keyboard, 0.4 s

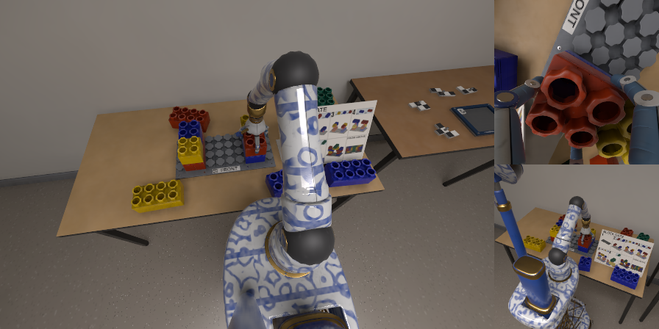R 36 734 557, 0 100 0, -14 0 99, 109, tips 0 -60 147, 57 32 147, -54 31 147. Base. Head -8 60. Camera 859, 0 87 50, 100 0 0

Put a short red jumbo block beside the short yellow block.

> f3 x1 thumb 0 -12 0 index 20 9 -1 middle -20 9 0
